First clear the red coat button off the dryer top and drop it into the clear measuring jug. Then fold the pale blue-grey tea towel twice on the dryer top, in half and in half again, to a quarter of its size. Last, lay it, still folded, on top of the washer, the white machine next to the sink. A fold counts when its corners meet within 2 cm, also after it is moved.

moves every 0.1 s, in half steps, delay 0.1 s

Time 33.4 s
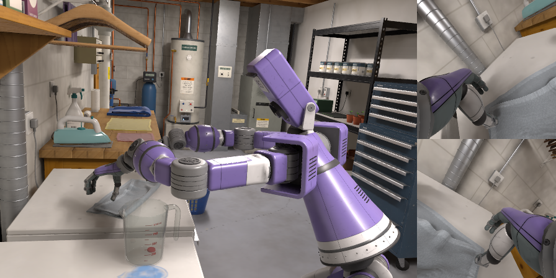C513 R432620605465593507407465513062t515508624i521585626m504585625r488586622e545582617 L417620534478598505595522480062t515492624i521415625m504415625r487414621e494578464

R492476502 L492474502e500488500
R498494500
hold
R500500500
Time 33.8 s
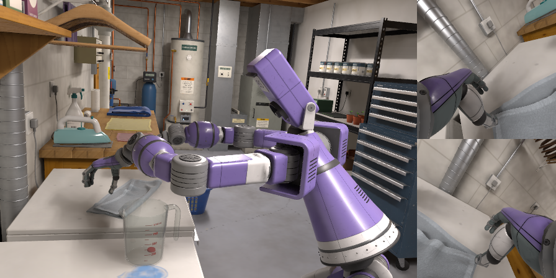C513 R431615605464593507408463513062t515508624i521585626m504585625r488586622e544579616 L416615534477597506595524480062t515492624i521415625m504415625r487414621e493576464

hold
Rt500497500i500503500m500503500r500503500 L502502500t500502500i500498500m500498500r500498500
R508506498499500494500t500492500i500508500m500508500r500509500 L510506500497500495500t500508500i500492500m500492500r500492500
R518512496497500486500t500486500i500513500m500514500r500513500 L518510498496500489500t500513500i500488500m500487500r500488500
R521514493496500482500t500483499i500516499m500517500r500516500 L520512500497500486500t500517499i500487500m500483500r500485500
R521514491498500482500t500487498i500512498m500513500r500510500 L522512497497500486500t500513499i500490500m500486500r500486500
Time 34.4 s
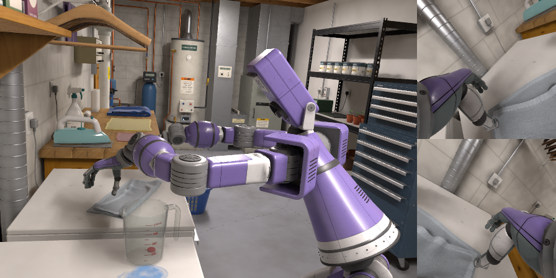C513 R433617605468594506406467513077t515501625i521593626m504593625r488594622e544579616 L418616534481598504596520480076t515499624i521407625m504407626r487407622e493576464

R521514491498500482500i500507499r500507500 L522514497497500484500t500508499
R521514493496500480500r500504500 L524514499497500484500i500495499
R521516493496500480500t500499500 L524514499497500484500
R521516493496500480500 L522514499497500484500
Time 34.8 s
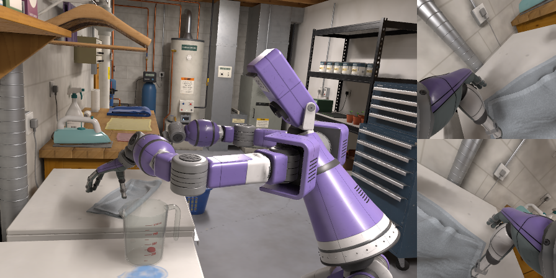C513 R438620603481598504403481514096t515488623i521606624m504606625r487606622e544578615 L423619534491600502597509479096t515512623i521396625m504394626r487393622e493576464

R521516493496500480500 L522514497497500484500
R521516493496500480500 L522516497497500484500
R521518493496500482500 L522518497497500484500
R519520494497500484500 L520520498497500484500
